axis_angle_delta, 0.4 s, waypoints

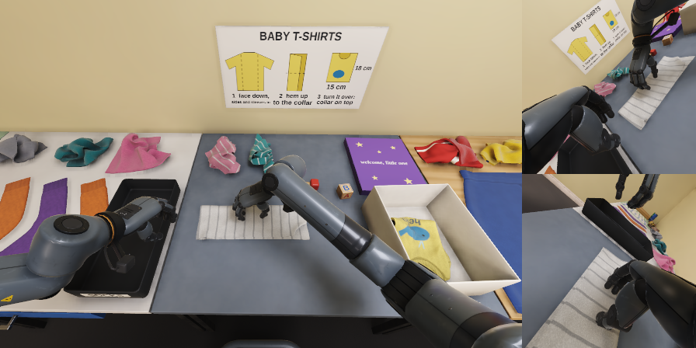R 504 28 32, 0 -2 -100, 1 100 -2, 45, tips 17 16 123, 26 78 125, 6 78 125, -15 78 121. L 400 244 150, 15 -7 -99, -93 34 -17, 31, tips 17 -23 123, 26 -70 124, 6 -71 124, -15 -71 121. Base. Head 0 49. Camera 129 0 659, 66 0 -75, 0 -100 0

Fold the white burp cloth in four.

right position: 0.0 0.0 -1.3; rotation: 0.02 -0.09 1.00 0.5; gripper: 4.5; thumb: 0.0 0.0 0.0; index: 0.0 0.0 0.0; middle: 0.0 0.0 0.0; ring: 0.0 0.0 0.0
left position: 0.0 0.0 0.0; gripper: 3.1; thumb: 0.0 0.0 0.0; index: 0.0 0.1 0.0; middle: 0.0 0.0 0.0; ring: 0.0 0.0 0.0
base: 0.0 0.0 0.0
head: -0.1 0.0
